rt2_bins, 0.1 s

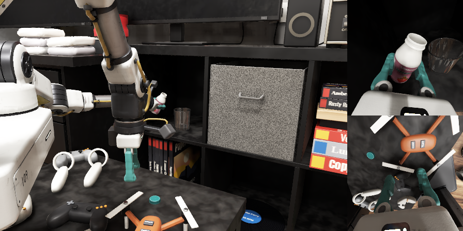R 333 39 182, 1 0 -100, -26 -97 -1, 48. L 522 691 176, 65 71 -27, 54 -68 -49, 39. Camera 282 -530 462, 24 93 -27, 97 -25 1

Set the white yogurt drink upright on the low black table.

0 128 128 128 128 128 128 85 128 128 128 128 128 128 255
